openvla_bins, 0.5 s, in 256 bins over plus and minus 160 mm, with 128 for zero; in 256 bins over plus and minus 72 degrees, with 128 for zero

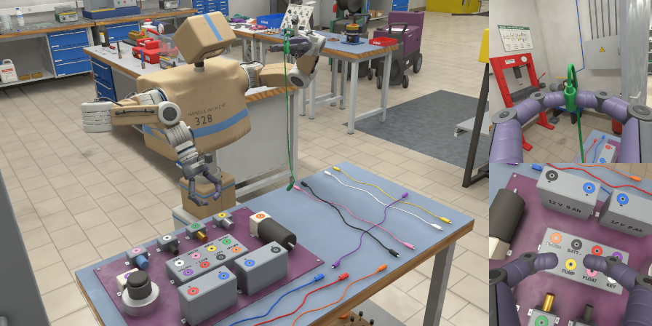R -99 122 1352, 45 89 -2, -64 31 -71, 26, tips 0 -21 130, 0 21 131. L 118 -320 1234, -35 29 -89, -93 -1 36, 6, tips 0 12 129, 0 -11 130. Base. Camera 906, -4 -90 -44

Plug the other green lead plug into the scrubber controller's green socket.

128 128 128 128 128 128 53 128 128 128 128 128 128 129 128 128 128 128 128 0 128 128 128 128 128 128 132 135 131
